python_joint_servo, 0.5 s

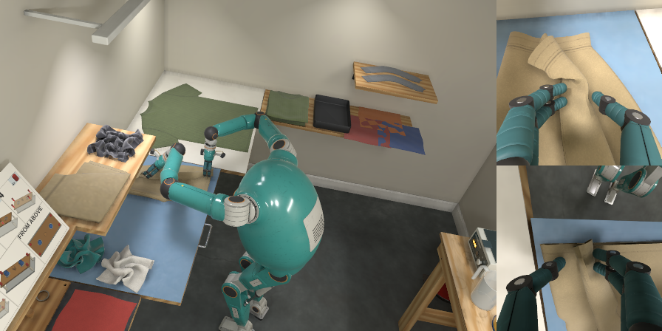R joints 84 67 -58 116 88 -87 -48, 443 -177 828, -5 9 -99, -41 91 11, 40, tips 0 -29 145, 12 28 146, -12 28 147. L joints 101 24 -72 70 -141 85 -7, 684 14 838, 61 21 -76, 25 -97 -7, 36, tips 0 28 146, 12 -26 146, -12 -26 146. Torso joints 403. Base. Camera -370 1340 2351, 28 -71 -64, -88 -46 13
right.servo_j([1.464, 1.170, -1.017, 2.018, 1.533, -1.520, -0.829])
right.gripper.move(0.040)
right.move_thumb(0.000, -0.029, 0.145)
right.move_index(0.012, 0.028, 0.146)
right.move_middle(-0.012, 0.028, 0.147)
left.servo_j([1.764, 0.424, -1.254, 1.225, -2.467, 1.479, -0.126])
left.gripper.move(0.036)
left.move_thumb(0.000, 0.028, 0.146)
left.move_index(0.012, -0.026, 0.146)
left.move_middle(-0.012, -0.026, 0.146)
torso.move(0.403)
base.move(0.000, 0.000, 0.000)

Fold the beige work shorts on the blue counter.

right.servo_j([1.448, 1.204, -1.007, 2.004, 1.542, -1.512, -0.877])
right.move_index(0.012, 0.028, 0.147)
right.move_middle(-0.012, 0.029, 0.147)
left.servo_j([1.779, 0.436, -1.245, 1.254, -2.453, 1.508, -0.124])
left.gripper.move(0.037)
left.move_thumb(0.000, 0.028, 0.145)
left.move_index(0.012, -0.027, 0.146)
left.move_middle(-0.012, -0.025, 0.147)
